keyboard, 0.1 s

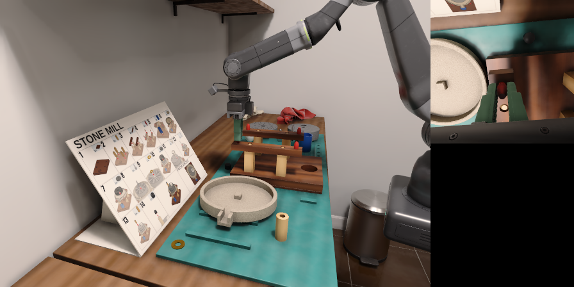R 69 293 849, 0 100 -1, 32 1 95, 13. Camera 1258, -1 35 94, 100 2 0

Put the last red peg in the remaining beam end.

> d1 f4 x13
